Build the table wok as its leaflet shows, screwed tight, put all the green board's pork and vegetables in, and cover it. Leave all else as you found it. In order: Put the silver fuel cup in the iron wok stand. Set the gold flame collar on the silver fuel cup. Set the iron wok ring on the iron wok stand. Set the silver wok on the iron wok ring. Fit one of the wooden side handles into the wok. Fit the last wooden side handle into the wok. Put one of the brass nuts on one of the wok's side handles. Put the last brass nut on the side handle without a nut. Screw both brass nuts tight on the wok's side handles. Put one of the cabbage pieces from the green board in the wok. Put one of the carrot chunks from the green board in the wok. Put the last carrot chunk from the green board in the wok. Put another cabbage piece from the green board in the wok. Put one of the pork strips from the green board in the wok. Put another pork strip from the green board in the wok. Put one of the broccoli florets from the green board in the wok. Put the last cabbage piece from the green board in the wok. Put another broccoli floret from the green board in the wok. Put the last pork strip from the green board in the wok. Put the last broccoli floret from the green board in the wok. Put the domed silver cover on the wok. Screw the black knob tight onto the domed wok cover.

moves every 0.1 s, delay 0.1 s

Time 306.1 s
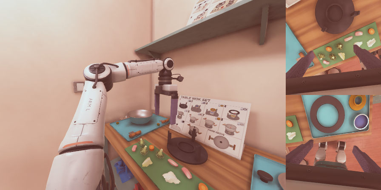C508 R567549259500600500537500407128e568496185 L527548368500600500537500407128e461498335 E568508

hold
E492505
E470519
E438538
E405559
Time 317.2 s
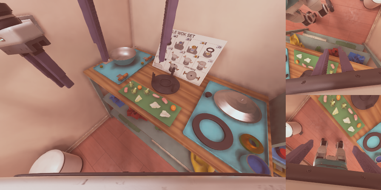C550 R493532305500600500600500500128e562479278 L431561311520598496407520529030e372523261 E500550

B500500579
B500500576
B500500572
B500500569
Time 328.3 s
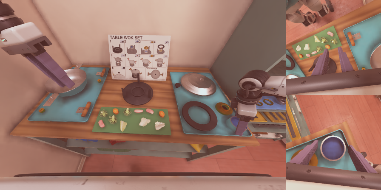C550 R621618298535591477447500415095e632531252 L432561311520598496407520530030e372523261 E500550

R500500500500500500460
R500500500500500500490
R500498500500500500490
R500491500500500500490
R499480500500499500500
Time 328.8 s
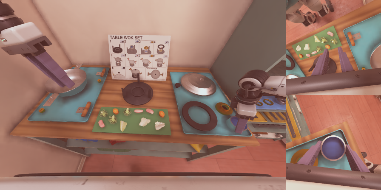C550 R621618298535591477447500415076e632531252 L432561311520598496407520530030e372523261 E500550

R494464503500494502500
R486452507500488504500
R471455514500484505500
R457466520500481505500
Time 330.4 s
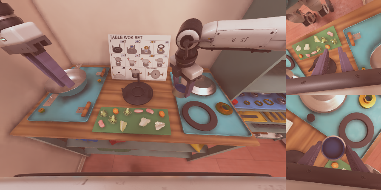C550 R544589333524596512544500410076e595515291 L432561311520598496407520530030e372522261 E500550

R441495529504479499500e451497516
R441494528504479499500
R441494528504479499500
R441497529505479498500
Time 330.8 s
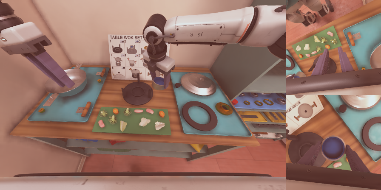C550 R519587345520595522570502428076e573514298 L432561311520598496407520530030e372522261 E500550

R446510527505480497500
R452526524505480496500
R469542517505480496500
R485549510505482497500
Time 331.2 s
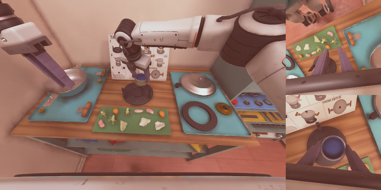C550 R495592356516593533588502453076e551520301 L432561311520598496407520530030e372523261 E500550

R497541505504488498500
R501527503502495499500
R501513501
R501504501
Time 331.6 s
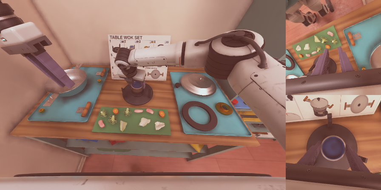C550 R490609359512591540595500470076e548528301 L432561311520598496407520530030e372523261 E500550

hold
R501500500
R500500500500499500500
R500503500
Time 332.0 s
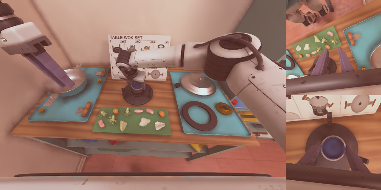C550 R491610359512591540595500470076e548529301 L432561311520598496407520530030e372523261 E500550

R501507500
R501509500
R501509500
R501507500
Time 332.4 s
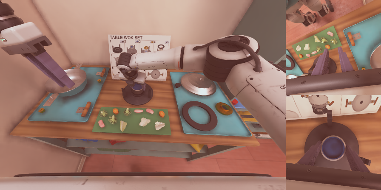C550 R491612359512591540596500471076e548531302 L432561311520598496407520530030e372523261 E500550

R500506500
R500506500
R500506499
R500504500
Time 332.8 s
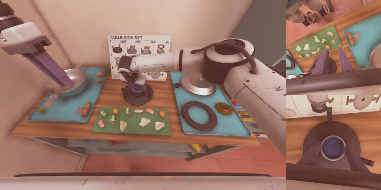C550 R491616359512591540596500471076e548532302 L432561311520598496407520530030e372523261 E500550

hold
hold
hold
R500500500
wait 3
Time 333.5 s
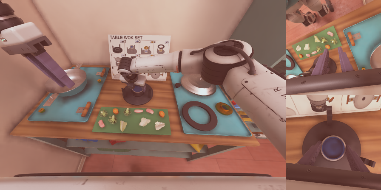C550 R491616359512591540596500471076e548533302 L432561311520598496407520530030e372523261 E500550

R500500500500500500517
hold
hold
hold
R500497500
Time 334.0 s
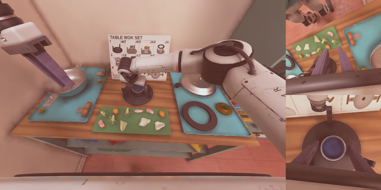C550 R491616359512591540596500471093e548533302 L432561311520598496407520530030e372523261 E500550

R500489500
R500475500500502501500
R499457499499505503500
R502443498497508506500
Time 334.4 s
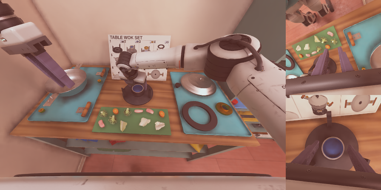C550 R491611359512591540595501470093e549530302 L432561311520598496407520530030e372523261 E500550

R509438497496510507500
R522446494495511508500
R541466489495512508500
R557486485495512508500
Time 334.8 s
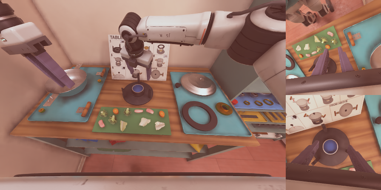C550 R498584357507594533589510455093e557518301 L432561311520598496407520530030e372523261 E500550

R563502484494512507500
R564509484494512507500
R564512483494512506500
R565513483493512506500
